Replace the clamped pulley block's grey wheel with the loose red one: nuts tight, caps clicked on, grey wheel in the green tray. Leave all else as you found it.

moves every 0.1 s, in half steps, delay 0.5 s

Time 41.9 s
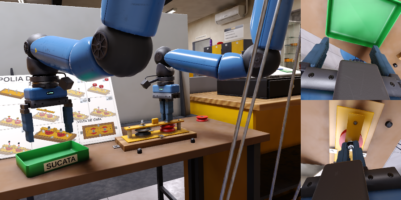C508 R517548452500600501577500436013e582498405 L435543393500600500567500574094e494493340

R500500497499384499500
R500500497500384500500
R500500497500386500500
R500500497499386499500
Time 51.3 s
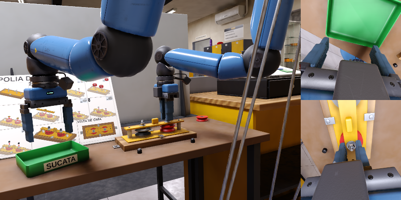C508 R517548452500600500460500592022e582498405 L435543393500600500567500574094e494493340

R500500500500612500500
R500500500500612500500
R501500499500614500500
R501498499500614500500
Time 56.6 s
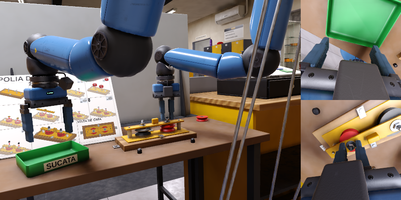C508 R517547452500600499400500497022e582498405 L435543393500600500567500574094e494493340

R500500500500614500500
R500500500500614500500
R501500499500614500500
R501498499500612500500
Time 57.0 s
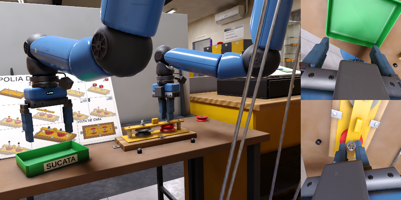C508 R517547452500600500433500574022e582498405 L435543393500600500567500574094e494493340

R500498500500612500500
R500500500500614500500
R500500500500614500500
R500500500500612500500
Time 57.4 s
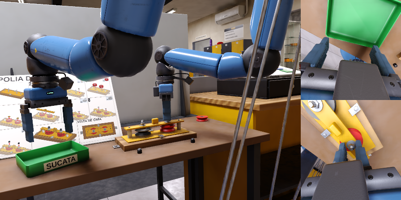C508 R517547452500600500515500599022e582498405 L435543393500600500567500574094e494493340

R500500500500614500500
R500498500500614500500
R500498500500614500500
R500500500500612500500
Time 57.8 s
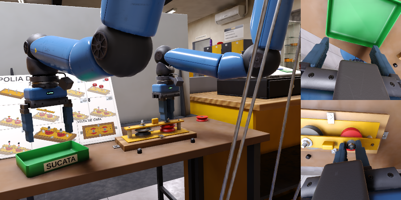C508 R517547452500600500585500553022e582498405 L435543393500600500567500574094e494493340

R501500499500612500500
R501500499500614500500
R500500500500614500500
R500500500501606499478
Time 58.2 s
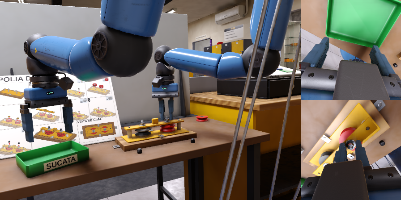C508 R517547452500600500595500469022e582498405 L435543393500600500567500574094e494493340

R500498500501566499500
hold
R500500500
hold
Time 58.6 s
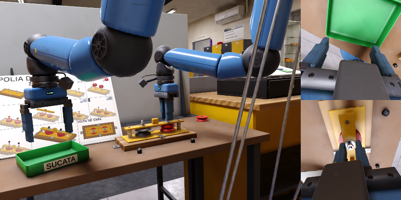C508 R518547452500600500537499407022e582498405 L435543393500600500567500574094e494493340

hold
R500500497499492501500
R500500497499452501500
R500500497500408500500
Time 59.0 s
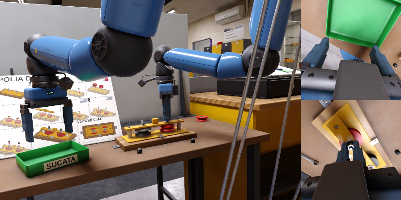C508 R517547452501600500498500400013e581498405 L435543393500600500567500574094e494493340

R500500497500388500500
R500500497500386500500
R500500497500386500500
R500500497499384499500
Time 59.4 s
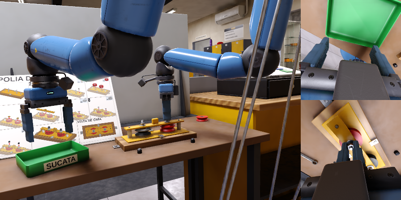C508 R517547452500600500506500400012e581498405 L435543393500600500567500574094e494493340

R500500497499384499500
R500500497497384500500
R500500497497384500500
R500500497500384500500
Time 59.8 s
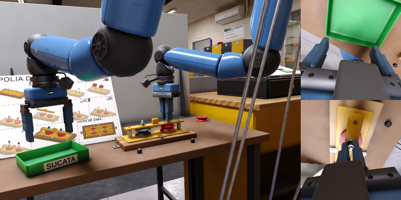C508 R517547452500600501577501436012e582498405 L435543393500600500567500574094e494493340

R500500497500386500500
R500500497500386500500
R500500497499384499500
R500500497499384499500
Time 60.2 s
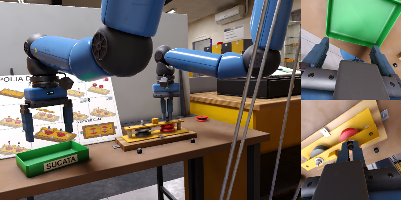C508 R518547452500600500598500519012e582498405 L435543393500600500567500574094e494493340

R500500497500384500500
R500500497499384501500
R500500497499386499500
R498500496500386500500
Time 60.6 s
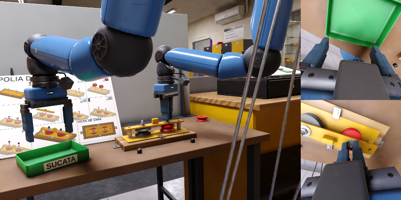C508 R518547452500600501549500587012e582498405 L435543393500600500567500574094e494493340

R498496496500384500500
R498494496497392500500
R500492497497432500500
R500494497
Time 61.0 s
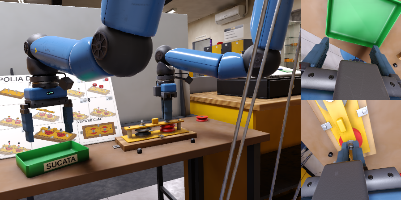C508 R518547452499600500465500594012e582498405 L435543393500600500567500574094e494493340

hold
hold
R500494497
R500488497
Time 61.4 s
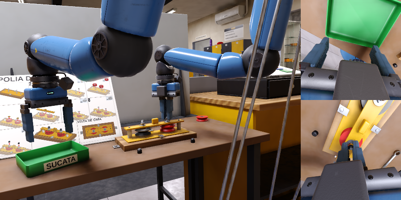C508 R517546452500600499408500540012e582498405 L435543393500600500567500574094e494493340

R500482497
R501476496500502500500
R508480483500522500500
R514490470500548500500
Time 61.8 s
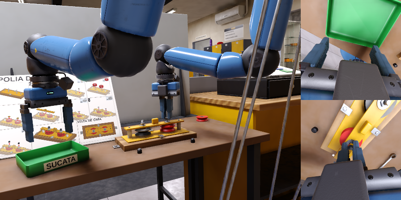C508 R517546452500600499407500536012e581498405 L435543393500600500567500574094e494493340

R519504458500570500500
R523516451500586500500
R524526449500592500500
R522534452500592500500
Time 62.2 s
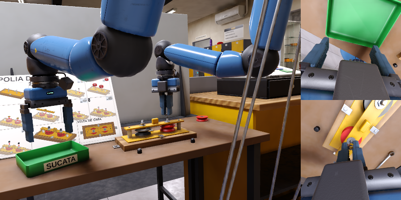C508 R518542451500600500408500539012e581498406 L435543393500600500567500574094e494493340

R518542457500592500500
R517546464500592500500
R511550472499592501500
R510552480499590501500
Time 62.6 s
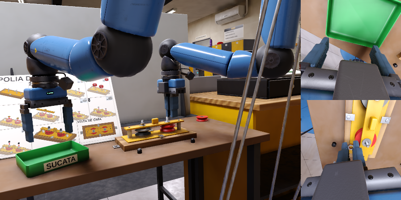C508 R522544441500600500444500583012e588499400 L435543393500600500567500574094e494493340

R506544487500578500500
R503534494500560500500
R501524499500534500500
R500516500
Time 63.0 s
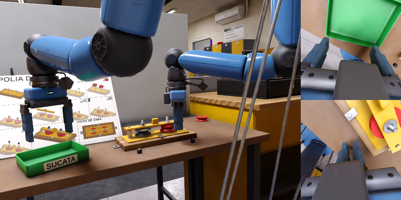C508 R526553432500600501511499599012e596499395 L435543393500600500567500574094e494493340

R500510500
R500504500500498500513
hold
R500500500
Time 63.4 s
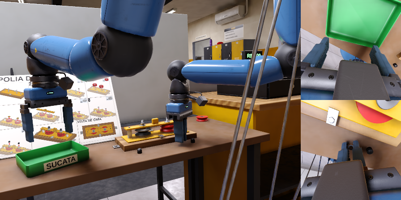C508 R527563430500600500560500580012e599499394 L435543393500600500567500574094e494493340

hold
hold
hold
R500486500
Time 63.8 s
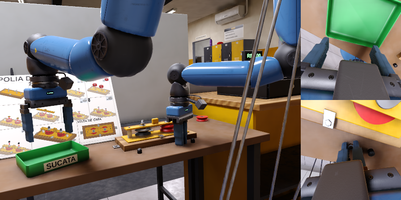C508 R527565430500600500561500579013e598499394 L435543393500600500567500574094e494493340

R499474501500506500500
R492464503500528500500
R482456505500552500500
R467452510500576500500
R453450517500596500500
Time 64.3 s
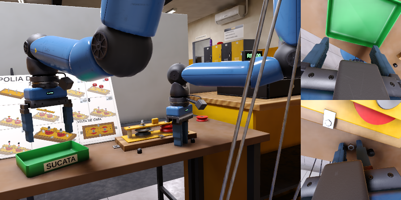C508 R527564430500600500561500580025e598499394 L435543393500600500567500574094e494493340

R447452520500602500500
R443456521500602500500
R440460522500604500500
R437464522500604500500
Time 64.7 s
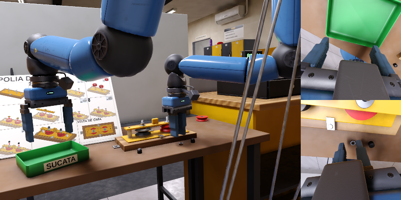C508 R524556431500600500581500559025e597499395 L435543393500600500567500574094e494493340

R437470522500602500500
R439478520500600500500
R449490518500586500500
R461502513501566501500
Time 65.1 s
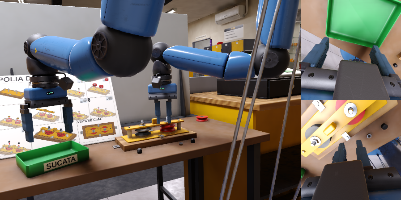C508 R512545436500600500599500485025e585499401 L435543393500600500567500574094e494493340

R481514507501536501500
R496524502
R500530500
R500530500
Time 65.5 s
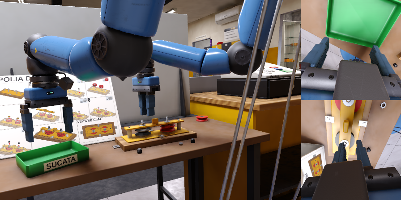C508 R498540440501600500561499420025e571496407 L435543393500600500567500574094e494493340

R501524499500500500500
R501514499500500500475
R500504500
hold
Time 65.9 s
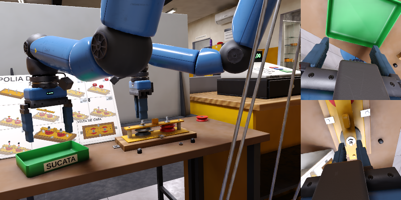C508 R494544442501600500541500409025e566495409 L435543393500600500567500574094e494493340

hold
hold
hold
hold
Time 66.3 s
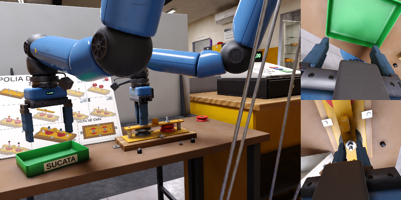C508 R494548442501600500541500409025e567495409 L435543393500600500567500574094e494493340

hold
R500500500500452500500
R500500500500404500500
R500500500500390500500
R500500500500388500500
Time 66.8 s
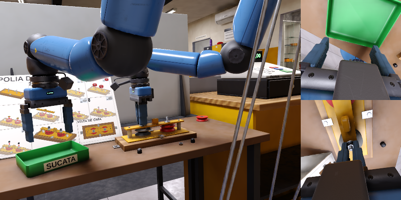C508 R494548442501600500541500409012e567495409 L435543393500600500567500574094e494493340

R499500501500388500500
R499500501500388500500
R499500501500388500500
R499500501500388500500
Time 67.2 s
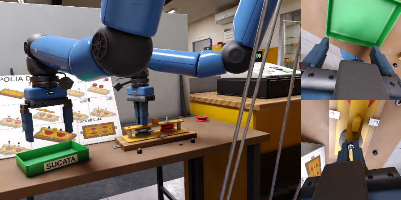C508 R494548442500600501578500437012e567495409 L435543393500600500567500574094e494493340

R499500501500388500500
R497500500500388500500
R497500500500386500500
R497500500500386500500
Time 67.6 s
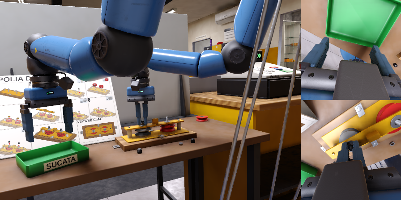C508 R495548441500600501598500518012e567495408 L435543393500600500567500574094e494493340

R497500500500388500500
R496500499500388500500
R496500499500388500500
R496500499499386501500
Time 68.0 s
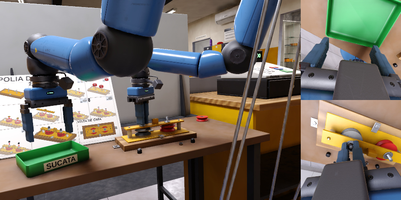C508 R495548442500600501550500587012e568495408 L435543393500600500568500574094e494493340

R496500499499386501500
R497500497500388500500
R497500497500388500500
R497500497499386501500
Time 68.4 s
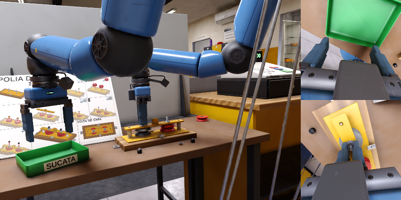C508 R495548442500600500467500594012e568495409 L435543393500600500567500574094e494493340

R498500496497388500500
R498500496500388500500
R498500496500386500500
R498500496499394499510
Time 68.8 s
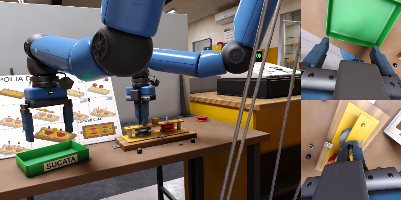C508 R495548442500600500407500536012e567495409 L435543393500600500567500574094e494493340

R500500497497436500500
R500500497499478501500
hold
hold
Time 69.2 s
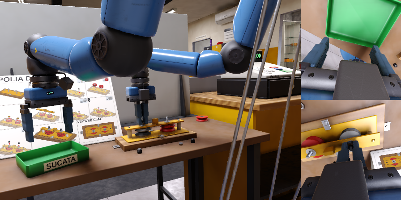C508 R495548442500600500412500452012e567495409 L435543393500600500567500574094e494493340

hold
R500498500500510500500
R500500500500550500500
R500500500500590500500
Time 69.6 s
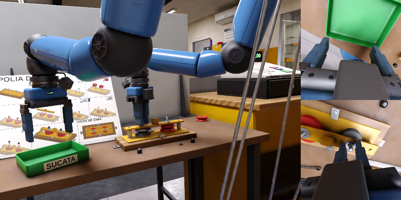C508 R494548442500600500438500421022e567495409 L435543393500600500567500574094e494493340

R500500500500608500500
R501498499500614500500
R501498499500614500500
R500500500500614500500
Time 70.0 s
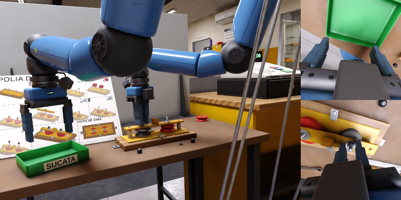C508 R494548442500600500432500427022e567495409 L435543393500600500567500574094e494493340

R500500500500614500500
R500500500500612500500
R500500500500614500500
R500500500500614500500
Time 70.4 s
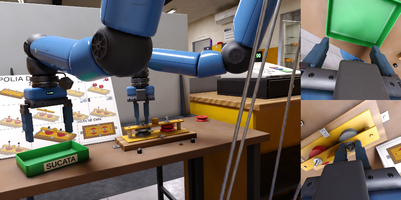C508 R494548442500600500400500501022e567495409 L435543393500600500567500574094e494493340

R500498500500612500500
R500498500500614500500
R500500500500614500500
R500500500500612500500
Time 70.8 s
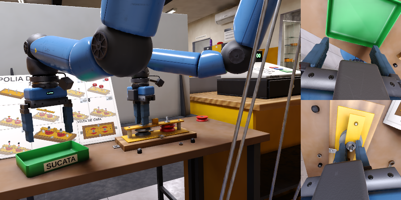C508 R494548442499600500436500577022e567495409 L435543393500600500567500574094e494493340

R500498500500614500500
R500498500500614500500
R500500500500614500500
R501500499500614500500
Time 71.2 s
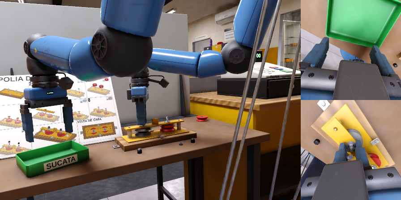C508 R494548442500600500518500598022e567495409 L435543393500600500567500574094e494493340

R501500499500612500500
R501500501500612500500
R501500501501614501500
R500500500501614501500
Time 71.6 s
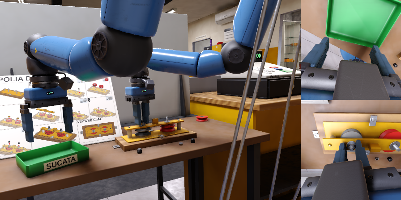C508 R494548442500600501587500549022e567495409 L435543393500600500567500574094e494493340

R500500500500614500500
R500498500500606500478
R501498499500564500500
R501500499500522500500
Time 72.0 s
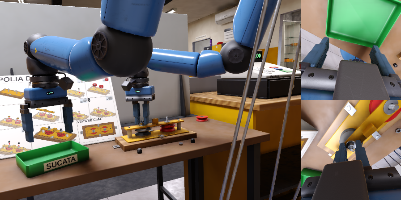C508 R494548442501600500594500465022e567495409 L435543393500600500567500574094e494493340

R500500500
hold
hold
R500500500500490500500
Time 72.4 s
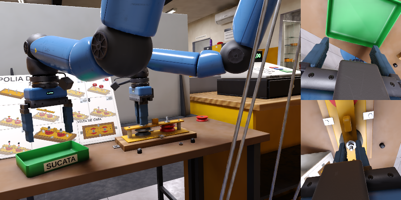C508 R494548442501600500540500408022e567495409 L435543393500600500567500574094e494493340

R500500500500450500500
R500500500500408500500
R500500500499392501500
R500500500499388501500
R500500500500386500500
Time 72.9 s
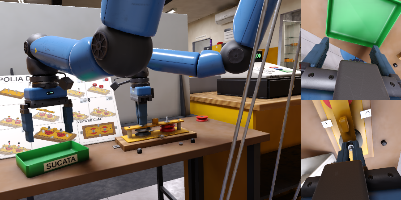C508 R495548442501600500536500407012e567495409 L435543393500600500567500574094e494493340

R499500501500386500500
R499500501500386500500
R497500500500386500500
R497500500500386500500
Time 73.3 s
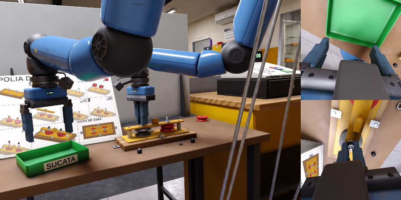C508 R495548442500600500582500442012e567495409 L435543393500600500567500574094e494493340

R497500500500388500500
R497500500500388500500
R497500500499386501500
R497500500499386501500
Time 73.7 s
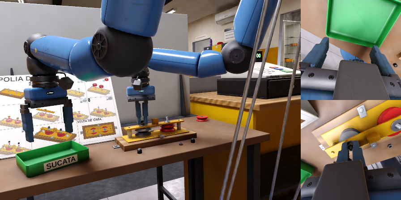C508 R495548442500600500597500526012e567495409 L435543393500600500567500574094e494493340

R497500500500386500500
R496500499501386501500
R496500499499386501500
R497500497499386501500
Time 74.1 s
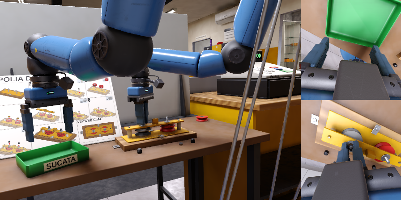C508 R495548442500600500543500590012e567495409 L435543393500600500568500574094e494493340

R497500497499388501500
R497500497500388500500
R497500497500386500500
R497500497499386501500
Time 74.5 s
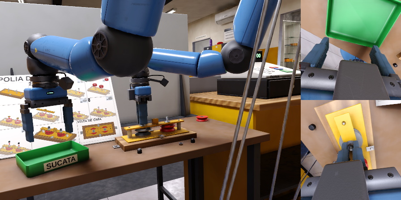C508 R495548442500600500458500591012e567495409 L435543393500600500567500574094e494493340

R499500499499386501500
R499500499499386501500
R499500499500394500510
R500500497500434500500
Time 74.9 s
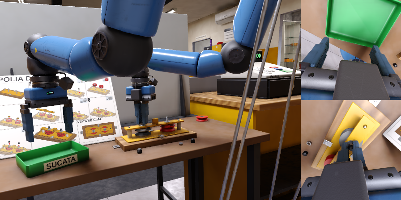C508 R495548442500600500404501527012e567495409 L435543393500600500567500574094e494493340

hold
hold
hold
R500498500
